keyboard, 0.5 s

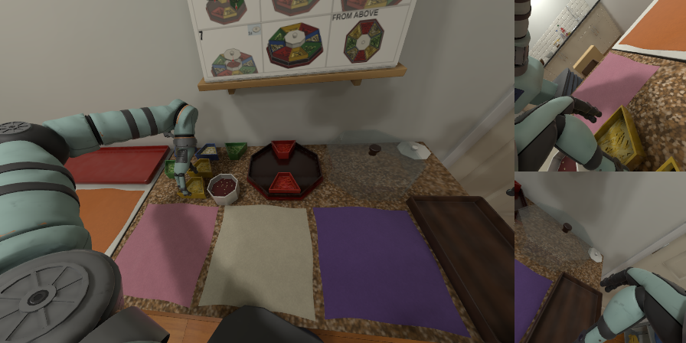R 398 289 124, 0 100 0, 42 0 91, 81, tips 13 -10 103, 18 89 104, 3 89 105. L -259 411 345, 0 100 0, 9 0 100, 76, tips 13 5 104, 18 -84 106, 3 -84 105. Base. Head 26 36. Camera 1265, -8 74 66, 99 11 0

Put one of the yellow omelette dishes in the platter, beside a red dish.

L> f8 s1 x1
